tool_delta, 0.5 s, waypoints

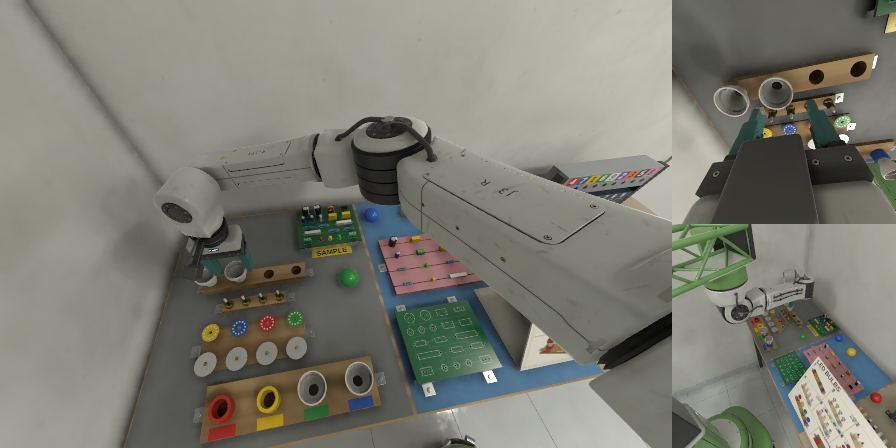R -243 503 286, 0 100 -1, 99 0 16, 63. Base. Camera 615, 0 77 64, 100 0 0

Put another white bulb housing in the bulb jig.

R516490511500501500500
